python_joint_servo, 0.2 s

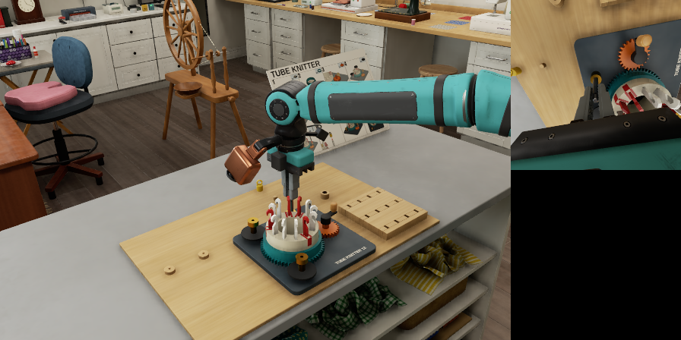R joints -18 1 98 0 80 -72, 637 191 103, 0 0 -100, -100 0 0, 10. Camera -82 839 674, 71 -54 -46, -63 -78 -5
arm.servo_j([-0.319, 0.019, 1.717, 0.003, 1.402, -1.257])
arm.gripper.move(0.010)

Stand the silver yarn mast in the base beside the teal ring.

arm.servo_j([-0.320, 0.019, 1.726, 0.002, 1.392, -1.256])
arm.gripper.move(0.024)
